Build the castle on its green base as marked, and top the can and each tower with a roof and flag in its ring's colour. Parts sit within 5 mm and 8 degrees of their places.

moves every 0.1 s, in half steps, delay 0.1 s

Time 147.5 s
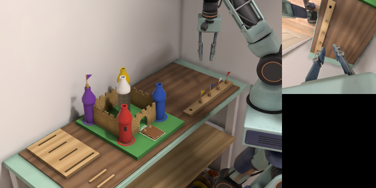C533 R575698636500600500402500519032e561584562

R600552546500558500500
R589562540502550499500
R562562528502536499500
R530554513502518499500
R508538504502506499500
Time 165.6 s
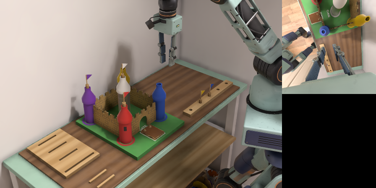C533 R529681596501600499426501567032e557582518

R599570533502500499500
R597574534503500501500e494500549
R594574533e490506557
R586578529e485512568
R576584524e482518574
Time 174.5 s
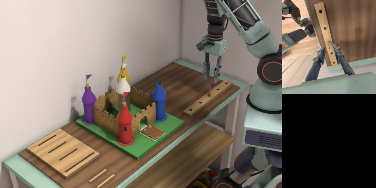C533 R577717621500600500424500566032e557586559

R500502500
hold
hold
R496508498
R494518494499502498500
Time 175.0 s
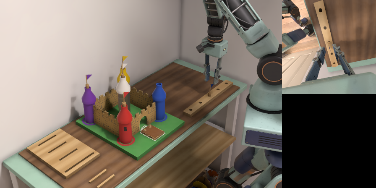C533 R577718621500600500424500565032e556587561

R496534493
R498548497
R500554500e488530532
R500552500e489532534
R500540500e493522526
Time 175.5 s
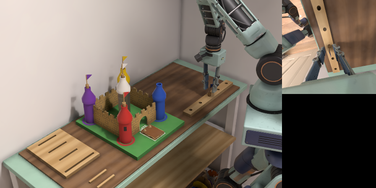C533 R576729620501600499425501566032e553593566

R500524500501500502477e499514517
R500512500
hold
hold
hold
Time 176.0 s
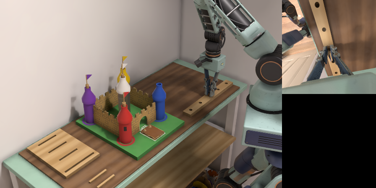C533 R576734620500600500425500566012e552596570

hold
R500498500
R500484500
R497468499
R487446492
R472428483
R448420465
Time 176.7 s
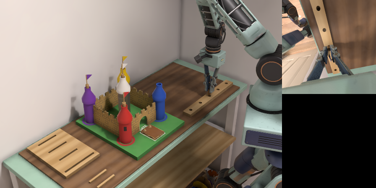C533 R575727620500600500425500566012e554592565

R427418452
R415420444e505466391
R411426442e509474398
R408430441498500501500e517478407
R408432441e520484415
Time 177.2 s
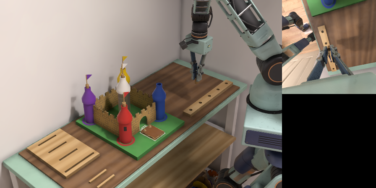C533 R556705607500600500425500566012e556581538

R406432438
R404434439
R404438439
R407446439
R422468448
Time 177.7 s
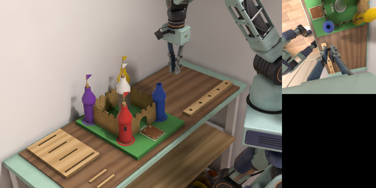C533 R532687591500600500425500566012e561578518

R440494461
R464520478
R486534490
R496524498
R501508502501502502500
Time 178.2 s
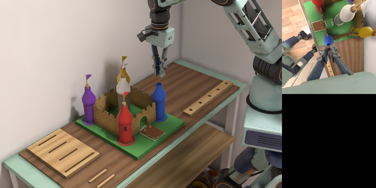C533 R518686582501600500425501566012e559581512

hold
R500500500
hold
hold
R499508498499500498500e489508498
R498516497497500499500e483512499
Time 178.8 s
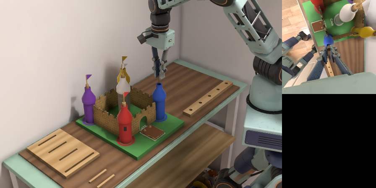C533 R518688582500600500426500567012e558582512

R498520497e487510502
R499518498e491506504
R500520500e492506503
R500520500e492506503
R500514500e495504503
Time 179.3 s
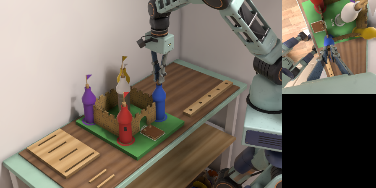C533 R518693581500600499426501567012e555584512

hold
hold
R500502500499500498511
hold
hold
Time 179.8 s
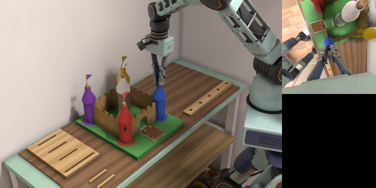C533 R518695581501600498426501567014e554585513

hold
R500498500501500502509
R500484500
R502466499
R500444500
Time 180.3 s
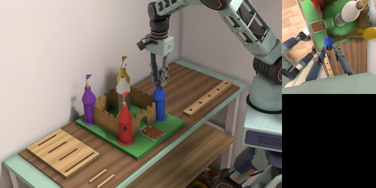C533 R518694581500600499426501567032e555584513

R499430498499498498528
R506436487
R516454470500500500500
R532470443e561476457
R544484418502500499500
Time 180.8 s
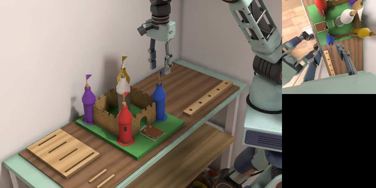C533 R519678578500600499425501567061e565578510

R547504409502500499500
R547518411
R534512436500500500500
R519496463
R508492483
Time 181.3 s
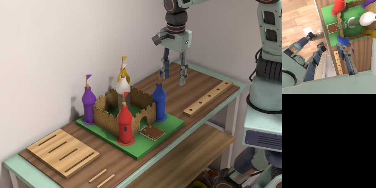C533 R531678557499600500425499567060e584575495

hold
hold
hold
hold
hold
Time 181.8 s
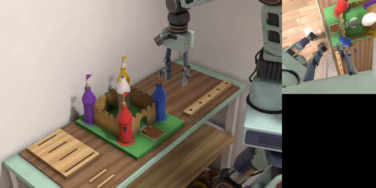C533 R532677555500600500425500567060e586575493

hold
hold
hold
hold
hold
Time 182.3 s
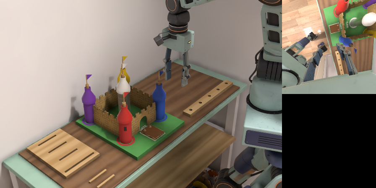C533 R532677555500600500425500567060e586575493

hold
hold
hold
hold
hold
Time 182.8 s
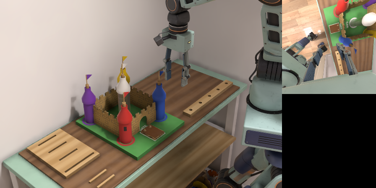C533 R532677555500600500425500567060e586575493

done
